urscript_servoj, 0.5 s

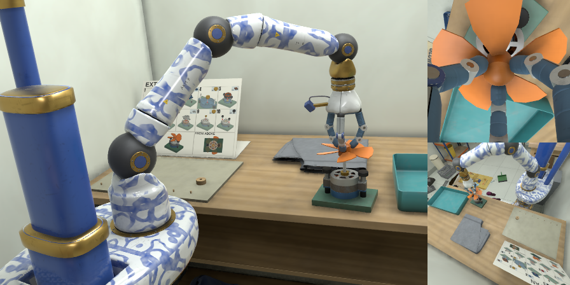R joints 30 39 -22 71 13 72 -58, 462 -378 167, -1 -1 -100, 99 11 -2, 26, tips 0 -21 146, 18 10 146, -18 10 146. Torso joints 483. Base. Camera -686 -712 595, 80 52 -32, 51 -85 -10
servoj([0.5158, 0.6820, -0.3889, 1.2454, 0.2337, 1.2599, -1.0040])
rq_move(208)
set_thumb([0.000, -0.021, 0.146])
set_index([0.018, 0.010, 0.146])
set_middle([-0.018, 0.010, 0.146])
set_torso([0.483])
set_base([0.000, 0.000, 0.0000])

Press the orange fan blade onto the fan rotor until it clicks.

servoj([0.5150, 0.6867, -0.3824, 1.2823, 0.2350, 1.2094, -1.0154])
rq_move(235)
set_thumb([0.000, -0.006, 0.140])
set_index([0.000, 0.000, 0.136])
set_middle([0.000, -0.001, 0.136])
set_base([0.000, 0.000, -0.0002])
